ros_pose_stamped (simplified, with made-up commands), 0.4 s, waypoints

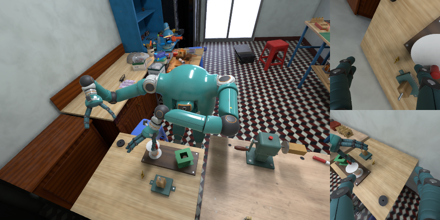R 422 -410 276, 62 46 -64, 59 -80 0, 126, tips 0 -75 146, 12 74 147, -12 74 147. L 481 -175 161, 44 -47 -77, -51 57 -64, 126, tips 0 75 145, 12 -74 147, -12 -74 147. Base. Camera 849 133 830, -68 -26 -68, -25 96 -12
right_pose: {position: {x: 0.4223, y: -0.4100, z: 0.2764}, orientation: {x: -0.860, y: -0.282, z: -0.403, w: 0.134}}
right_gripper: {position: 0.1261}
right_thumb: {thumb_x: 0.0000, thumb_y: -0.0749, thumb_z: 0.1456}
right_index: {index_x: 0.0115, index_y: 0.0737, index_z: 0.1467}
right_middle: {middle_x: -0.0115, middle_y: 0.0737, middle_z: 0.1467}
left_pose: {position: {x: 0.4812, y: -0.1746, z: 0.1607}, orientation: {x: -0.338, y: 0.877, z: -0.317, w: 0.130}}
left_gripper: {position: 0.1261}
left_thumb: {thumb_x: 0.0000, thumb_y: 0.0753, thumb_z: 0.1449}
left_index: {index_x: 0.0115, index_y: -0.0741, index_z: 0.1465}
left_middle: {middle_x: -0.0115, middle_y: -0.0741, middle_z: 0.1465}
base: {forward: 0.0000, left: 0.0000, turn_left: 0.000}

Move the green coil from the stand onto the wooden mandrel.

right_pose: {position: {x: 0.4228, y: -0.3956, z: 0.2733}, orientation: {x: -0.860, y: -0.281, z: -0.403, w: 0.136}}
right_gripper: {position: 0.1100}
right_thumb: {thumb_x: 0.0000, thumb_y: -0.0629, thumb_z: 0.1456}
right_index: {index_x: 0.0115, index_y: 0.0617, index_z: 0.1467}
right_middle: {middle_x: -0.0115, middle_y: 0.0617, middle_z: 0.1467}
left_pose: {position: {x: 0.4811, y: -0.1746, z: 0.1697}, orientation: {x: -0.339, y: 0.876, z: -0.317, w: 0.130}}
left_thumb: {thumb_x: 0.0000, thumb_y: 0.0767, thumb_z: 0.1443}
